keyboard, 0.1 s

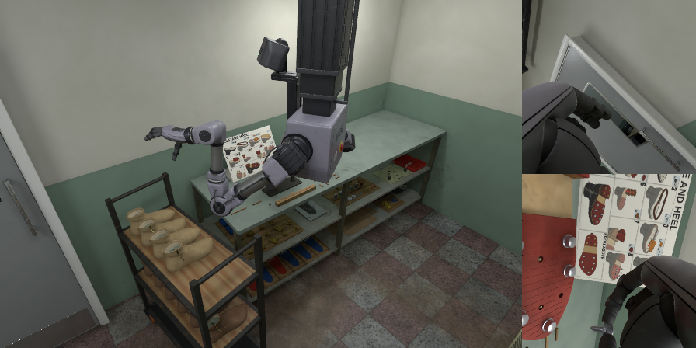R 169 965 1825, 58 59 56, -80 26 55, 3, tips 15 32 108, 22 55 110, 5 44 65, -12 42 58, -28 39 52. L -397 559 1089, -65 75 8, 70 64 -32, 96, tips 15 12 123, 26 -105 124, 5 -106 125, -16 -106 122, -40 -102 103. Base. Camera 1232, -2 54 84, 100 3 0

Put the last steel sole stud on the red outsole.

R> a1 f4 w3 i2 q1 j3 x3
